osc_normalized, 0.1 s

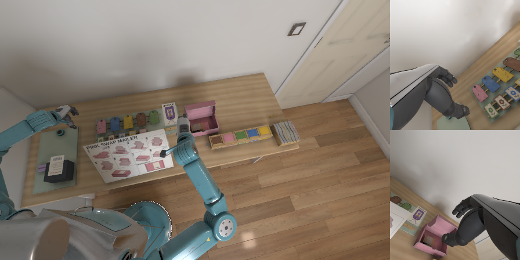R 569 -194 415, 29 10 -95, 89 33 31, 55, tips 15 12 124, 21 82 125, 4 82 126. L 485 366 314, 0 0 -100, -87 -50 0, 64, tips 15 -7 124, 21 -86 126, 4 -86 125. Base. Camera 260 -332 1151, 40 11 -91, 31 -95 2

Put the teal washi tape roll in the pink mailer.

[0.000, 0.000, 0.000, 0.000, 0.000, 0.000, -0.16, 0.000, 0.000, 0.000, 0.000, 0.000, 0.000, 0.000, 0.000, 0.000, 0.000, 0.000, 0.000, 0.000, 0.000, 0.000, -0.33, 0.000, 0.000, 0.000, 0.000, 0.000, 0.000, 0.000, 0.000, 0.000, -0.014, 0.026, -0.001]
